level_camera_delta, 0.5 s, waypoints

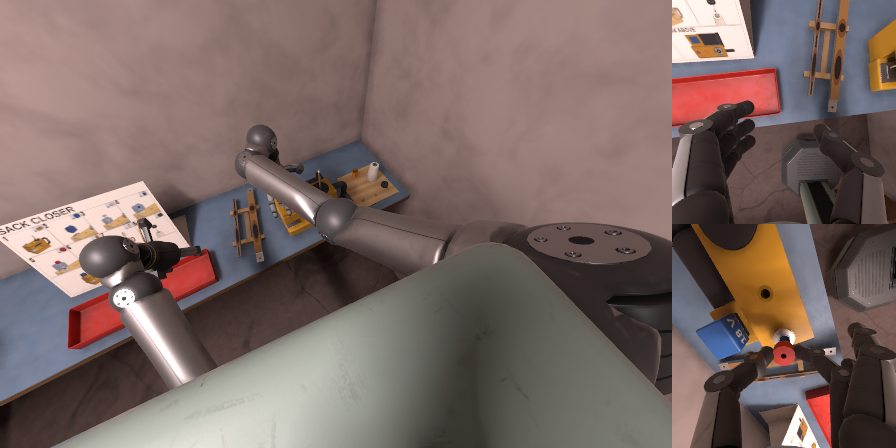R -195 621 500, 0 100 2, 20 2 -98, 20, tips 0 -20 145, 23 78 145, 0 18 146, -23 77 145. L -434 589 250, -13 92 38, 94 -1 33, 68, tips 0 44 145, 23 -42 147, 0 -42 147, -23 -42 147. Base. Camera 842, 0 85 52, 100 0 0

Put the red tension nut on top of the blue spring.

R499501500501444499503t500499500i500500500m500501500r500500500 L500500500500500500501t500501500i500500500m500500500r500500500 B500500500
